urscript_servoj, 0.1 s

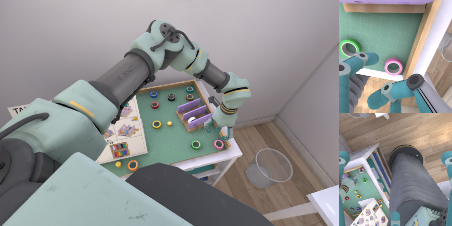R joints 160 56 -124 108 -98 134 3, 334 -334 543, 0 0 -100, -99 11 1, 142, tips 0 -82 147, 71 41 147, -71 41 147. L joints 92 8 -125 80 -100 66 48, 519 34 87, 0 1 -100, 100 -5 0, 53, tips 0 -29 102, 33 -19 147, -32 -18 147. Torso joints 458. Base. Head 29 52. Camera 92 35 687, 54 30 -79, 49 -87 0
servoj([2.7899, 0.9859, -2.1573, 1.8927, -1.7158, 2.3439, 0.0504]) # right
rq_move(0) # right
set_thumb([0.000, -0.082, 0.147]) # right
set_index([0.071, 0.041, 0.147]) # right
set_middle([-0.071, 0.041, 0.147]) # right
servoj([1.6003, 0.1371, -2.1798, 1.4040, -1.7408, 1.1554, 0.8445]) # left
rq_move(160) # left
set_thumb([0.000, -0.029, 0.102]) # left
set_index([0.033, -0.019, 0.147]) # left
set_middle([-0.032, -0.018, 0.147]) # left
set_torso([0.458])
set_base([0.000, 0.000, 0.0000])
set_head([0.5118, 0.9016])

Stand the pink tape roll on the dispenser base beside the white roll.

servoj([2.7891, 0.9847, -2.1559, 1.8929, -1.7145, 2.3431, 0.0524]) # right
servoj([1.5517, 0.0676, -2.1851, 1.3462, -1.7484, 1.1295, 0.6831]) # left
set_thumb([0.000, -0.029, 0.103]) # left
set_middle([-0.033, -0.018, 0.147]) # left
set_head([0.5100, 0.9015])
